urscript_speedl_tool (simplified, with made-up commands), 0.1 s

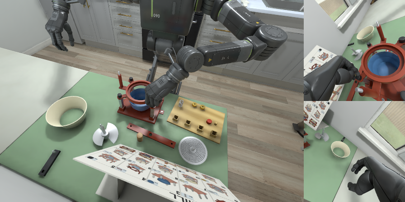R -387 332 613, 0 100 0, -33 0 -94, 34, tips 15 22 124, 24 71 125, 7 71 125, -10 40 66, -22 39 60. L 17 430 353, -7 100 -3, 90 8 43, 0, tips 17 -65 115, 24 -49 125, 5 -46 123, -10 -43 56, -22 -41 51. Base. Camera 562, 2 76 65, 100 -3 0

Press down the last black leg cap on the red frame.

right: speedl(in_tool([0.001, 0.005, 0.002, 0.00, 0.00, 0.00]), a=5)
right: rq_move(165)
right: set_thumb([0.000, 0.000, 0.000])
right: set_index([0.000, 0.000, 0.000])
right: set_middle([0.000, 0.000, 0.000])
right: set_ring([0.000, 0.000, 0.000])
right: set_little([0.000, 0.000, 0.000])
left: speedl(in_tool([-0.003, -0.015, -0.068, 0.00, 0.00, 0.00]), a=5)
left: rq_move(255)
left: set_thumb([-0.020, 0.068, 0.051])
left: set_index([0.020, -0.031, 0.010])
left: set_middle([0.000, -0.040, 0.020])
left: set_ring([0.000, 0.000, 0.000])
left: set_little([0.000, 0.000, 0.000])
set_base([0.000, 0.000, 0.00])
